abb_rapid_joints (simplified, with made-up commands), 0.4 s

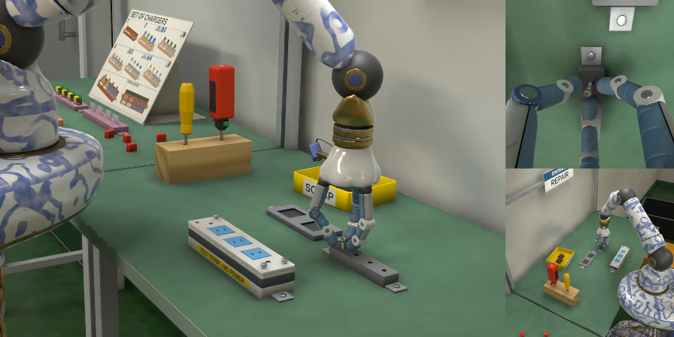R joints 55 52 -9 88 10 41 -13, 313 -454 37, -1 1 -100, 58 -82 -1, 19, tips 0 -18 146, 15 9 146, -15 8 146. Torso joints 589. Base. Camera -674 -937 467, 80 53 -28, 56 -83 3
MoveAbsJ [55.0,51.6,-8.6,88.5,10.1,41.3,-13.4], v10, fine, tool0;
g_MoveTo 19.0;
Set_thumb [0.0,-18.2,146.3];
Set_index [14.8,9.0,146.4];
Set_middle [-14.8,8.4,146.4];
Set_torso [588.7];
Set_base [0.0,0.0,0.0];

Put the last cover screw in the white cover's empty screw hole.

MoveAbsJ [55.1,51.7,-8.5,88.6,10.1,41.1,-13.5], v10, fine, tool0;
g_MoveTo 11.6;
Set_thumb [0.0,-13.9,146.3];
Set_index [12.3,7.0,146.4];
Set_middle [-11.0,6.5,146.5];
